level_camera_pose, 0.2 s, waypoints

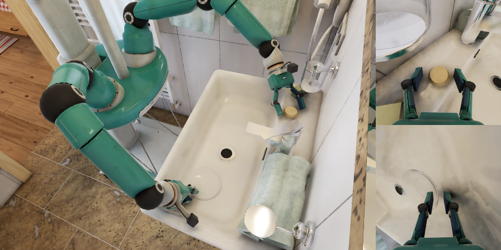R -87 768 302, 34 88 33, -69 47 -56, 24. L 273 678 550, 23 51 -83, -96 0 -27, 70. Camera 797, -10 79 60, 99 12 0
R478692325534588533431547444024 L568669388523551417404500473070

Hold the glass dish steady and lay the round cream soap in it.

L568669387523551417404500473070
